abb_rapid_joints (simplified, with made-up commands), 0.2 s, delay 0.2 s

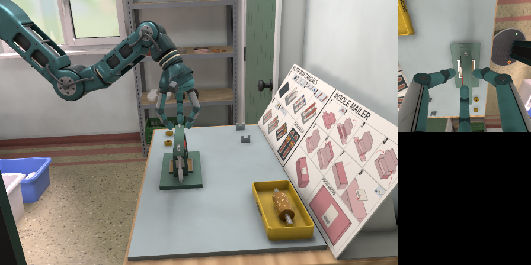R joints 6 34 91 -16 -88 -160, 592 -86 1091, 0 0 -100, -86 52 0, 38, tips 0 -29 152, 23 13 153, -22 13 152. Torso joints 828. Base. Camera 656 -984 1413, -1 93 -37, 100 0 -4
MoveAbsJ [6.0,34.0,91.3,-16.0,-88.0,-159.9], v10, fine, tool0;
g_MoveTo 37.8;
Set_thumb [0.0,-29.3,152.4];
Set_index [23.3,13.5,152.9];
Set_middle [-22.0,12.7,152.3];
Set_torso [828.3];
Set_base [0.0,0.0,0.0];

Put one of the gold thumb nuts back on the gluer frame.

MoveAbsJ [-6.4,32.2,93.2,-22.6,-91.1,-151.3], v300, fine, tool0;
g_MoveTo 50.6;
Set_thumb [0.0,-34.5,152.4];
Set_index [28.8,16.9,153.0];
Set_middle [-28.1,16.2,152.9];
Set_base [0.2,0.0,0.0];
